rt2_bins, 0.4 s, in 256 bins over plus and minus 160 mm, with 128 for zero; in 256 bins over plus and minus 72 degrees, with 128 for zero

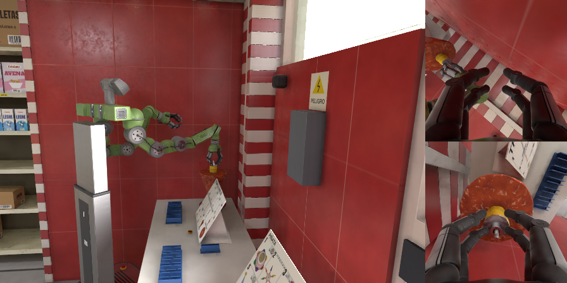R 664 -346 346, 0 2 -100, -89 45 0, 30, tips 19 -24 146, 18 22 146, -18 23 147, -18 -23 146. L 544 -84 638, 89 -30 -35, 45 38 81, 23, tips 19 19 146, 18 -20 147, -18 -20 147, -18 20 147. Base. Camera -835 -1679 864, 73 66 -17, 67 -74 1

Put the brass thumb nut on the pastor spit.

0 128 128 131 128 128 128 184 128 128 128 128 128 128 128 128 128 128 128 128 128 128 128 128 128 128 208 128 128 128 128 128 128 128 128 128 128 128 128 128 128 128
